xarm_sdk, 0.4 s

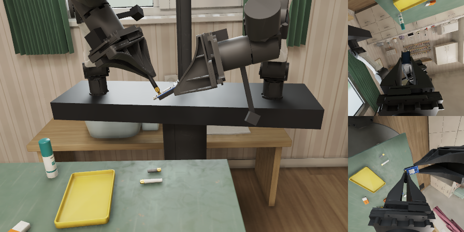R 439 -9 245, 11 50 -86, 28 81 51, 7. L 454 54 214, 9 -97 -23, 98 5 17, 25. Camera 1003 135 410, -90 -16 -41, -16 99 -4
right.set_servo_cartesian([438.7, -9.3, 244.9, 149.0, -2.8, 162.9])
right.set_gripper_position(82)
left.set_servo_cartesian([454.2, 54.3, 214.4, 144.0, 73.3, 57.9])
left.set_gripper_position(278)

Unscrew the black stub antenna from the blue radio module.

right.set_servo_cartesian([437.1, -15.6, 242.2, 157.2, 21.5, 207.8])
right.set_gripper_position(0)
left.set_servo_cartesian([452.5, 53.7, 214.9, 143.2, 73.5, 56.6])
left.set_gripper_position(256)
